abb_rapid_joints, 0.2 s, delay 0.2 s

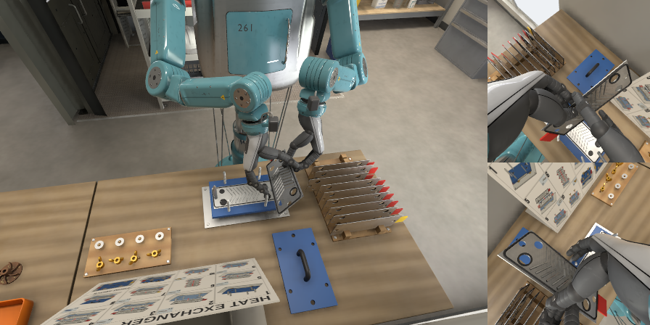R joints 52 11 -47 86 35 -93 143, 550 -25 223, 31 70 -64, 15 -70 -70, 87, tips 15 -5 124, 24 98 125, 6 98 125. L joints 47 7 -43 92 27 -99 132, 522 4 233, 22 -70 -68, -31 -71 63, 0, tips 16 -43 123, 24 -56 124, 6 -57 124. Torso joints 459. Base. Camera 885 -176 733, -61 11 -79, 16 99 2
T_ROB_R: MoveAbsJ [51.6,11.0,-47.3,86.2,34.7,-93.3,143.3], vmax, fine, tool0;
T_ROB_R: g_MoveTo 87.4;
T_ROB_R: Set_thumb [15.3,-4.8,124.0];
T_ROB_R: Set_index [24.1,97.6,125.2];
T_ROB_R: Set_middle [6.2,97.6,124.8];
T_ROB_L: MoveAbsJ [47.0,6.5,-43.4,92.4,26.5,-99.3,132.3], vmax, fine, tool0;
T_ROB_L: g_MoveTo 0.0;
T_ROB_L: Set_thumb [15.5,-43.1,123.2];
T_ROB_L: Set_index [23.8,-56.4,124.0];
T_ROB_L: Set_middle [6.0,-56.6,124.3];
Set_torso [459.1];
Set_base [0.0,0.0,0.0];

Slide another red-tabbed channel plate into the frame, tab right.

T_ROB_R: MoveAbsJ [51.6,10.8,-47.5,85.7,34.4,-92.9,143.3], vmax, fine, tool0;
T_ROB_R: Set_thumb [15.4,-4.7,124.0];
T_ROB_R: Set_index [24.1,97.6,125.1];
T_ROB_R: Set_middle [6.2,97.8,124.8];
T_ROB_L: MoveAbsJ [47.0,6.6,-43.4,92.5,26.5,-99.3,132.3], vmax, fine, tool0;
T_ROB_L: Set_thumb [17.4,-56.0,118.1];
T_ROB_L: Set_index [22.1,-48.3,120.6];
T_ROB_L: Set_middle [5.7,-51.6,122.1];
Set_base [-0.1,-0.2,0.0];
